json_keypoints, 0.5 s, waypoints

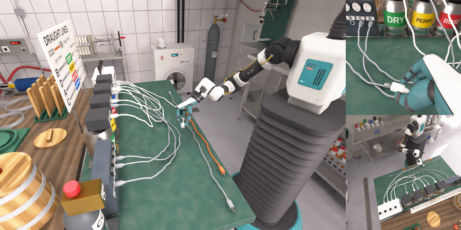R 457 -345 910, 36 39 -85, 73 -68 0, 5, tips 15 33 124, 16 60 125, 7 45 63, -10 43 56, -22 42 51. Base. Camera 919 202 1444, -49 -67 -56, -81 59 -1
{"arm": {"points": [414.0, -391.1, 1012.2, 448.3, -336.0, 910.4, 466.7, -353.1, 910.4], "thumb": [15.4, 32.7, 123.9], "index": [15.5, 60.4, 125.0], "middle": [6.7, 45.2, 62.5], "ring": [-10.3, 42.7, 56.2], "little": [-22.1, 42.2, 51.1]}, "base": [0.0, 0.0, 0.000]}

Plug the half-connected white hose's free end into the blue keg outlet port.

{"arm": {"points": [415.6, -395.6, 1009.8, 451.5, -341.9, 908.2, 466.2, -355.5, 908.2], "thumb": [16.4, 47.5, 119.0], "index": [17.5, 46.3, 120.0], "middle": [6.7, 45.2, 62.4], "ring": [-10.6, 42.2, 55.8], "little": [-21.7, 42.2, 51.2]}, "base": [27.7, -88.9, 0.002]}
